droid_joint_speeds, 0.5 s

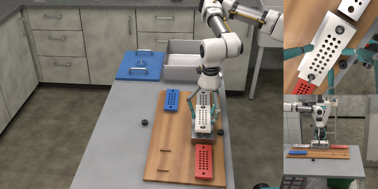R joints 109 33 -97 131 99 -83 -75, 438 -28 78, 0 0 -100, -99 15 0, 62, tips 0 -48 199, 26 17 198, -28 17 199. Torso joints 284. Camera 659 1005 889, 2 -83 -56, -100 0 -4

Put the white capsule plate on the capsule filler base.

[-0.04, 0.00, -0.03, 0.01, -0.06, 0.02, 0.01, 0.73, 0.000, 0.000, 0.000, 0.000, 0.000, 0.000, 0.000, 0.000, 0.000, 0.000]
